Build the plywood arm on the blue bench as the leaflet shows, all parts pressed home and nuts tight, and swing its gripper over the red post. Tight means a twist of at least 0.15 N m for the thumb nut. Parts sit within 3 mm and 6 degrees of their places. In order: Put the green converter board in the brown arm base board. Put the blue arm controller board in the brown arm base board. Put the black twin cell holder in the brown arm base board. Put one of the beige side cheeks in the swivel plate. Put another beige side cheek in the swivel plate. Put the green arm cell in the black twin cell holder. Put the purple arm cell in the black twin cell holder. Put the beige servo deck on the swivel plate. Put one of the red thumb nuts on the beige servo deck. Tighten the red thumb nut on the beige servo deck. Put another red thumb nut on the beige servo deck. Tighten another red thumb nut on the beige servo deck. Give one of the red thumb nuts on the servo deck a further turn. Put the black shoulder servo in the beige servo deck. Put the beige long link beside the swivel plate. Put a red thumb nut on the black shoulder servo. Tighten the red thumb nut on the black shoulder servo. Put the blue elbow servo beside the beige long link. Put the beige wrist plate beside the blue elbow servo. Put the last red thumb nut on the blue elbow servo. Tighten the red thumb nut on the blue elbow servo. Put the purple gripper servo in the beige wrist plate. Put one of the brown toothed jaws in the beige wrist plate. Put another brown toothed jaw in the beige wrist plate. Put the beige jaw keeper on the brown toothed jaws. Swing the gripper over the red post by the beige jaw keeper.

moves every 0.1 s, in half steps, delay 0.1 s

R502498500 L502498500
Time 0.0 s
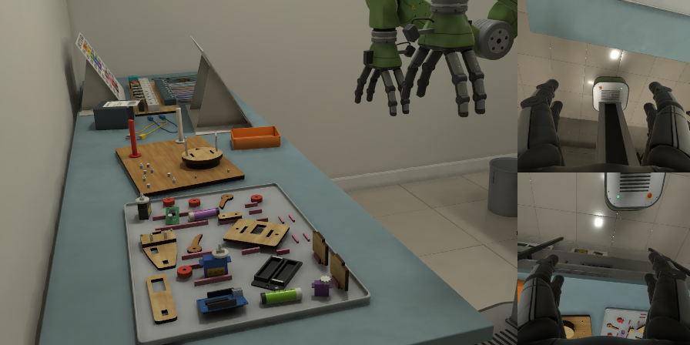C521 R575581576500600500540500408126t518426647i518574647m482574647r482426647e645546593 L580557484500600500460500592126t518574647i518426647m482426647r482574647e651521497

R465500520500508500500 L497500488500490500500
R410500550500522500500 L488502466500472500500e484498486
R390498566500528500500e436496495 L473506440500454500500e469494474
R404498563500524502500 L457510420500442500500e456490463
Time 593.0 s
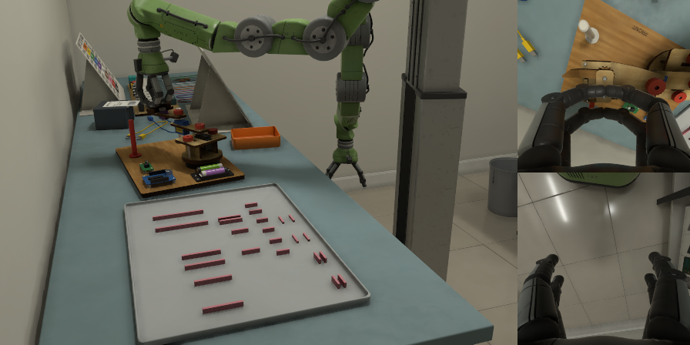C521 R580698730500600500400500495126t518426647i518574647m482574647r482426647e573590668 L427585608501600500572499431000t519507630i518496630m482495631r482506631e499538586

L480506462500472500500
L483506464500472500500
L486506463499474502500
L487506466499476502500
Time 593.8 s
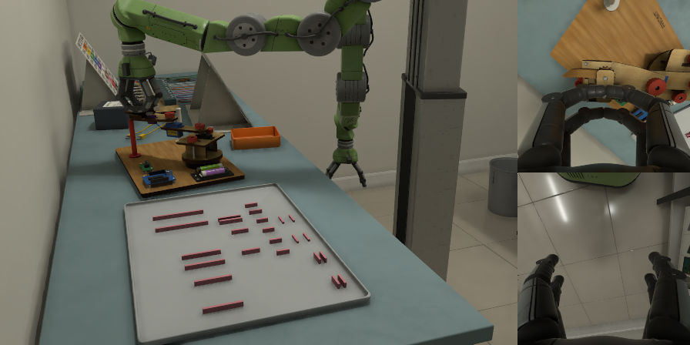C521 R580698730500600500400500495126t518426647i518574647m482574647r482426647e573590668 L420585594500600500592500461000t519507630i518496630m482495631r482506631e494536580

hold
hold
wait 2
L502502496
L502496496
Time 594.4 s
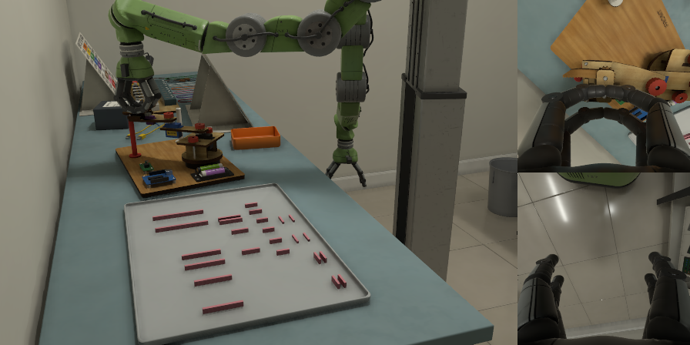C521 R580698730500600500400500495126t518426647i518574647m482574647r482426647e573590668 L420585593500600500593500464000t519507630i518496630m482495631r482506631e494536579

L503488499
L503482499
hold
hold
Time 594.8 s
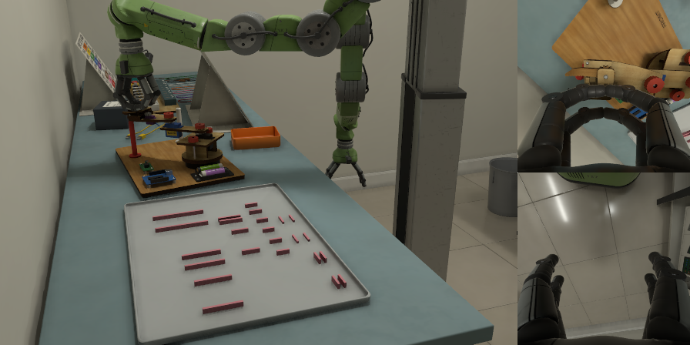C521 R580698730500600500400500495126t518426647i518574647m482574647r482426647e573590668 L419583593500600500593500464000t519507630i518496630m482495631r482506631e494535579

L503498497
hold
L501496498t500496498m500507496r500493496
L503482499t500503503i500497503m500498502r500502502
L503464499t500521512i500479511m500479511r500520511
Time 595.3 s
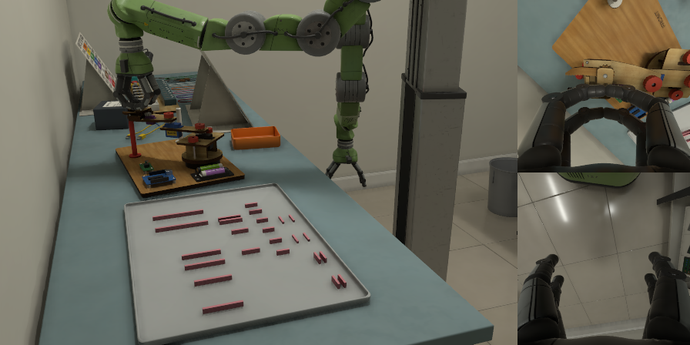C521 R580698730500600500400500495126t518426647i518574647m482574647r482426647e573590668 L419583593500600500593500464000t519507630i518496630m482495631r482506631e494535579

L503452499t500532514i500465514m500468512r500531512
L503446499t500531511i500465511m500466511r500533511
L503444499
L503446499i500490501
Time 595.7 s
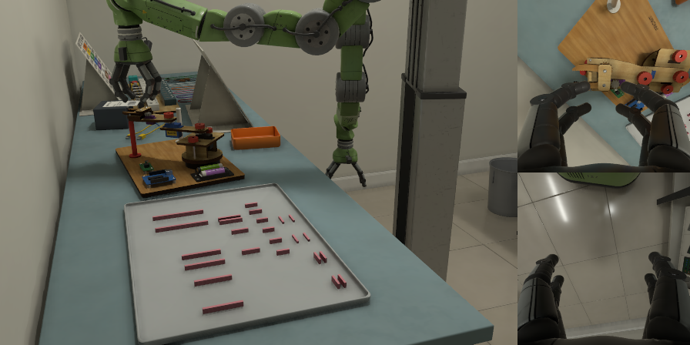C521 R580698730500600500400500495126t518426647i518574647m482574647r482426647e573590668 L420574593500600500593500464053t519536645i518467644m482468644r482532643e493529579

L501456498
L501466498
L503482497
hold
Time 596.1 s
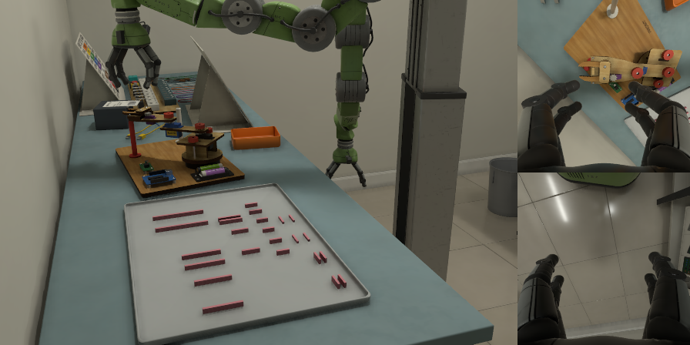C521 R580698730500600500400500495126t518426647i518574647m482574647r482426647e573590668 L419565593500600500593500464069t519543646i518458645m482457645r482542645e492523580

hold
hold
hold
L512500473500502500500
L522502442500506500500
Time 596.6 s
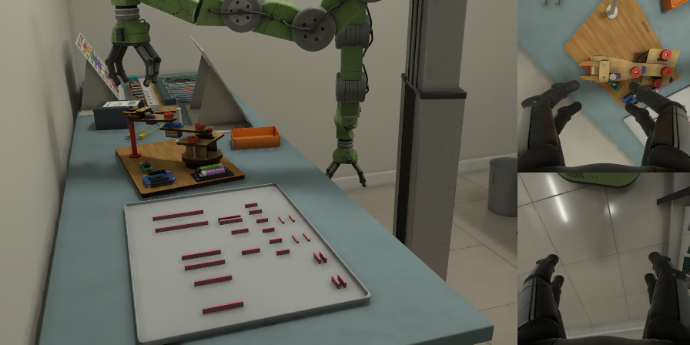C521 R580698730500600500400500495126t518426647i518574647m482574647r482426647e573590668 L420564592500600500593500464069t519543646i518457645m482457645r482542645e493522580

L522504416500508500500
L517504398500510500500e517502453
Re500496504 L511504391500510500500e514494449
L509504392500510500500
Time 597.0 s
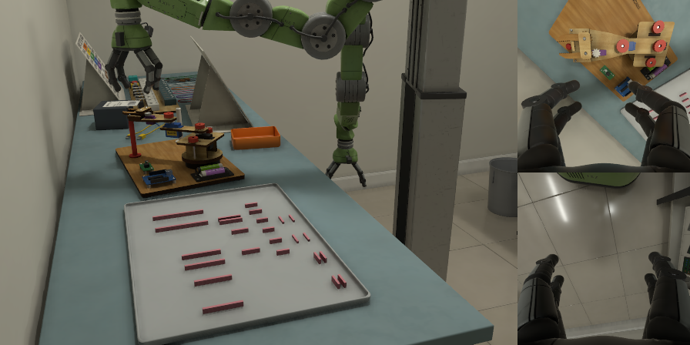C521 R580698730500600500400500495126t518426647i518574647m482574647r482426647e573590668 L423565574500600500591500458070t519543646i518457645m482457645r482542645e497524572

L511506393498510499500
L512504394498510499500
L517504394498508499500
L521502393500508500500
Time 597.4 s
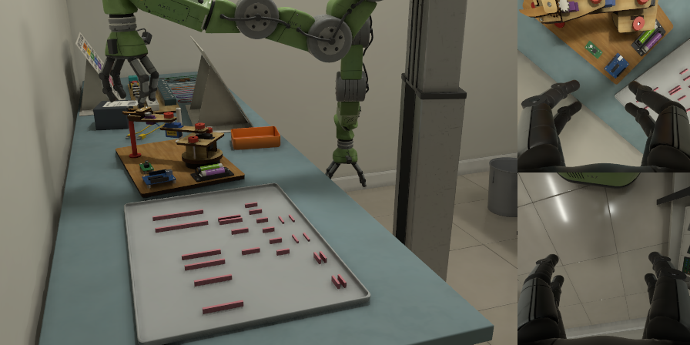C521 R580698730500600500400500495126t518426647i518574647m482574647r482426647e573590669 L425566552500600500588500452070t519543646i518457645m482457645r482542645e499524561

L527502396500508500500
L531502398500508500500
L534504399498508499500
L541504404498508499500
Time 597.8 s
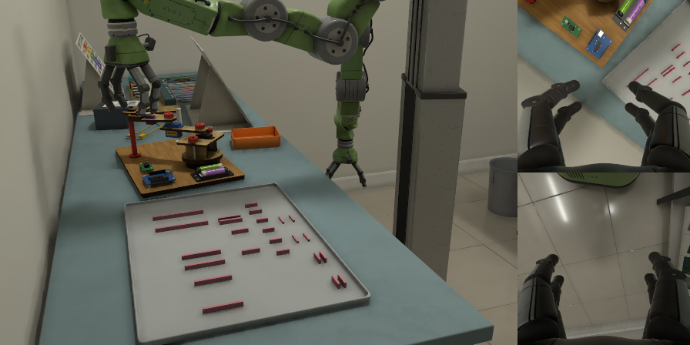C521 R580698730500600500400500495126t518426647i518574647m482574647r482426647e573590669 L431567529500600501585500447070t519543646i518457645m482457645r482542645e502524550

L561502422498508499500
L583502443500508500500
L596502462500506500500
L600500472498504499500e571524503
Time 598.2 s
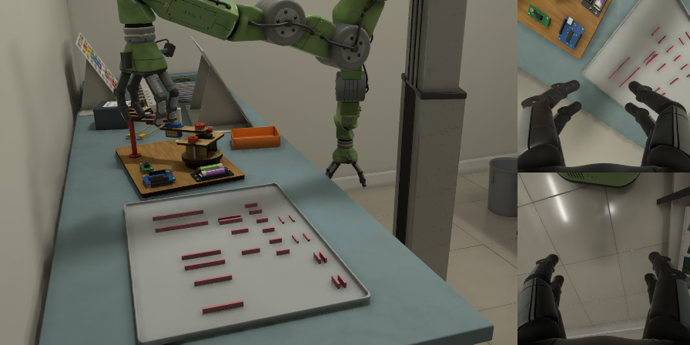C521 R580698730500600500400500495126t518426647i518574647m482574647r482426647e573590669 L444568514499600500581501442070t519543646i518457645m482457645r482543645e511526544

L582500482499504497500e555522505
L555500490e533514504
L526500496
hold
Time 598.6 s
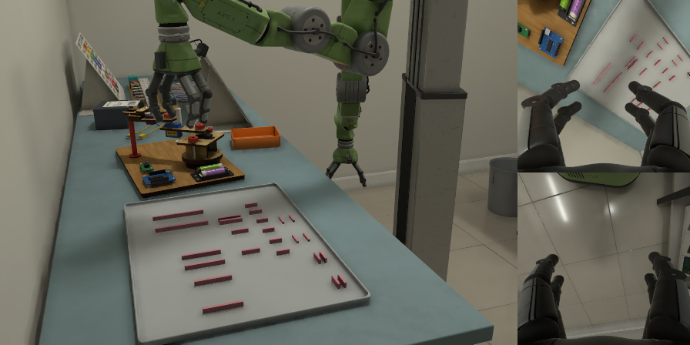C521 R580698730500600500400500495126t518426647i518574647m482574647r482426647e573590668 L460568510499600500580500440070t519543646i518457645m482457645r482543645e523531545

hold
hold
hold
L504498502
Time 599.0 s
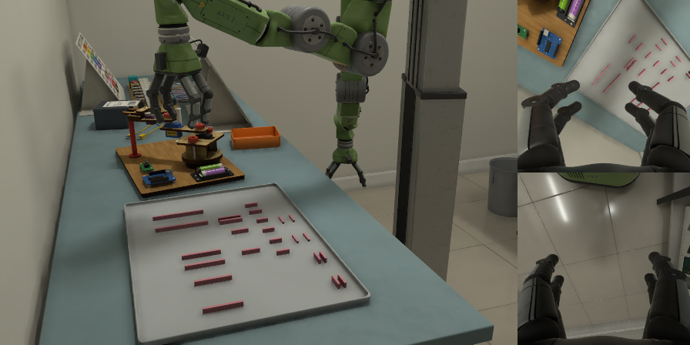C521 R580698730500600500400500495126t518426647i518574647m482574647r482426647e573590668 L460568510500600500580500440070t519543646i518457645m482457645r482543645e524530545

hold
hold
hold
hold
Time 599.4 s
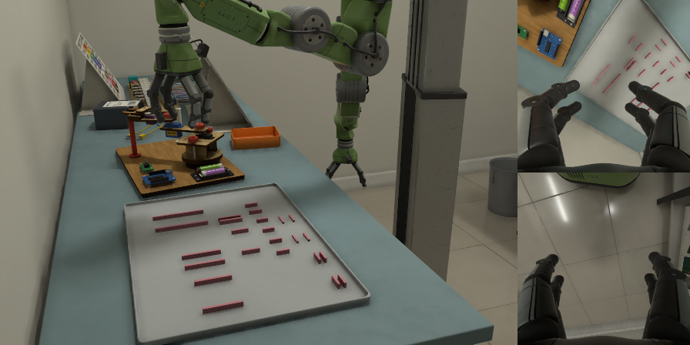C521 R580698730500600500400500495126t518426647i518574647m482574647r482426647e573590668 L460568510500600500580500440070t519543646i518457645m482457645r482543645e524530545

hold
hold
hold
hold
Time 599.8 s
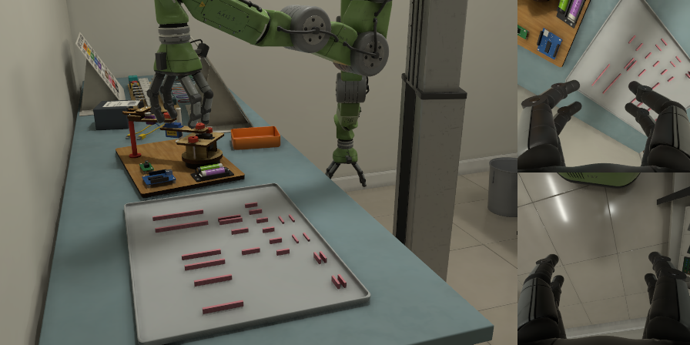C521 R580698730500600500400500495126t518426647i518574647m482574647r482426647e573590668 L460568510500600500580500440070t519543646i518457645m482457645r482543645e524530545

done
